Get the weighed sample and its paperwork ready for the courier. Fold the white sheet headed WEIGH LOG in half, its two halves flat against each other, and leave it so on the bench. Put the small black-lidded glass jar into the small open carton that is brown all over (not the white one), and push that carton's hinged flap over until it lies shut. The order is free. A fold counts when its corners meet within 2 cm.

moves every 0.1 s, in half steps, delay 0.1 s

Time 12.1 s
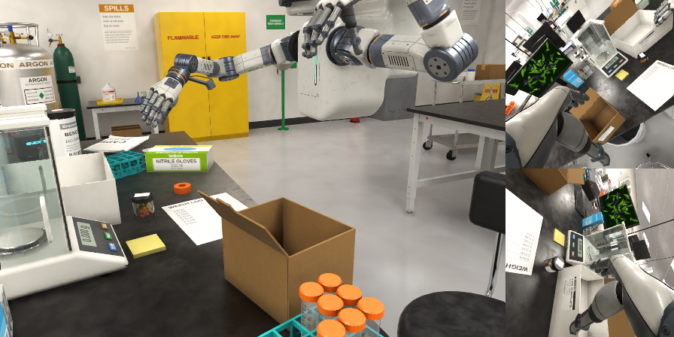C517 R425552543456589488499487401096t515488623i521606624m504606625r487607622l472604602e473522632 L539504458500600500594500535096t515512623i521394624m504394625r487393622l472396602e602509465

R539484547518508457500
R543480545515506460500e499488504
R546476542515502463500e499488504
R543476539514500467500
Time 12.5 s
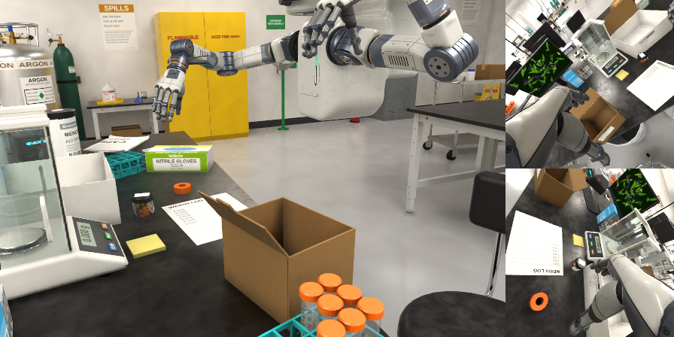C517 R436549553486599502491500400096t515488623i521606624m504606625r487607622l472604602e473517633 L539504458500600500594500535096t515512623i521394624m504394625r487393622l472396602e602509465

R538476538513500471500
R535478538512498473500
R530482538512496475500
R524486536511494480500
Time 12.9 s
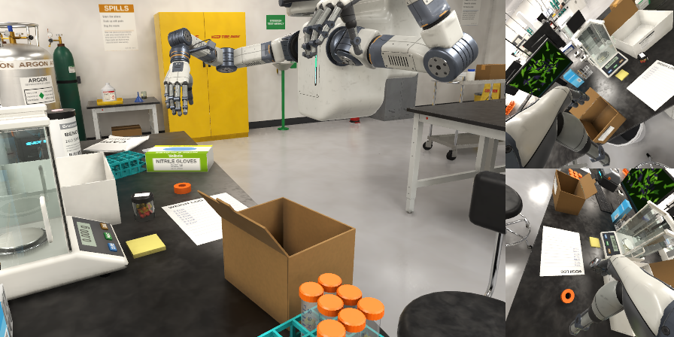C517 R445544562507599511494511401096t515488623i521606624m504606625r487607622l472604602e473514635 L539504458500600500594500535096t515512623i521394624m504394625r487393622l472396602e602509465

R518490533506494484500
R514494532505496486500
R508498527505498488500
R505500518502498491500
